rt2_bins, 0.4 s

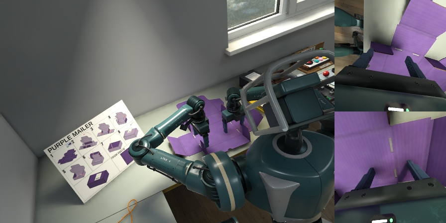R 479 -31 815, 1 0 -100, 16 -99 0, 90. L 399 172 887, -1 -1 -100, 98 18 -1, 89. Base. Camera -367 358 1698, 79 -6 -61, -22 -96 -19

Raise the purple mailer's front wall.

0 128 128 128 128 128 128 48 162 133 128 128 128 128 50 128 128 128
